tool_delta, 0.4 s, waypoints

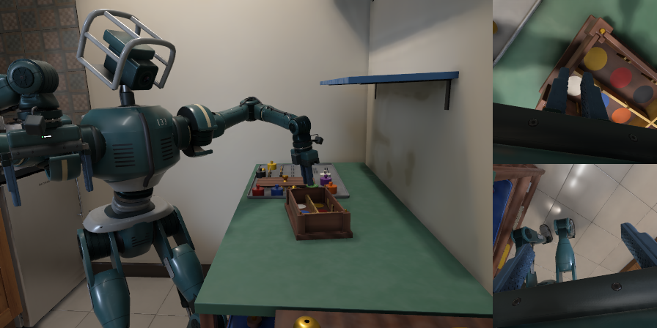R -371 172 611, 0 100 0, -80 0 -61, 110. L 209 340 1184, 14 99 5, 39 -1 -92, 17. Base. Camera 443, -1 22 98, 100 5 0

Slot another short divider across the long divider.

R500500500 L552360515506495464503 B500500500
